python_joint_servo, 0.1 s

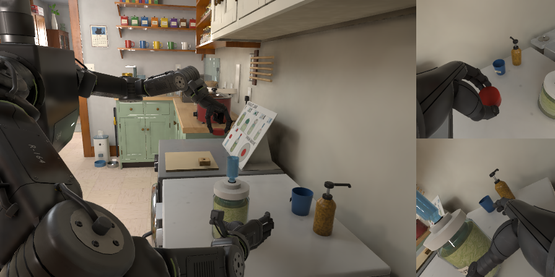R joints 49 51 -88 88 -141 -24 -75, 524 -104 957, -2 98 -17, 100 2 0, 81, tips 13 -31 89, 18 110 89, 4 110 91, -11 111 87, -26 104 71. L joints 66 58 -61 115 64 -65 62, 536 170 1114, -1 -37 -93, -100 2 0, 33, tips 12 -16 104, 20 -61 105, 5 -62 105, -9 -36 47, -18 -35 43. Torso joints 814. Base. Camera 315 -678 1324, 21 94 -26, 98 -21 2
right.servo_j([0.858, 0.895, -1.542, 1.536, -2.468, -0.420, -1.308])
right.gripper.move(0.081)
right.move_thumb(0.013, -0.031, 0.089)
right.move_index(0.018, 0.110, 0.089)
right.move_middle(0.004, 0.110, 0.091)
right.move_ring(-0.011, 0.111, 0.087)
right.move_little(-0.026, 0.104, 0.071)
left.servo_j([1.160, 1.018, -1.066, 2.012, 1.112, -1.132, 1.076])
left.gripper.move(0.033)
left.move_thumb(0.012, -0.016, 0.104)
left.move_index(0.020, -0.061, 0.105)
left.move_middle(0.005, -0.062, 0.105)
left.move_ring(-0.009, -0.036, 0.047)
left.move_little(-0.018, -0.035, 0.043)
torso.move(0.814)
base.move(0.000, 0.000, 0.000)

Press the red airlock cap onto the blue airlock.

right.gripper.move(0.080)
right.move_index(0.018, 0.111, 0.089)
right.move_ring(-0.010, 0.111, 0.087)
right.move_little(-0.026, 0.105, 0.069)
left.servo_j([1.207, 0.839, -1.086, 1.976, 1.118, -1.174, 1.032])
left.gripper.move(0.018)
left.move_thumb(0.014, -0.033, 0.100)
left.move_index(0.019, -0.052, 0.103)
left.move_middle(0.005, -0.052, 0.103)
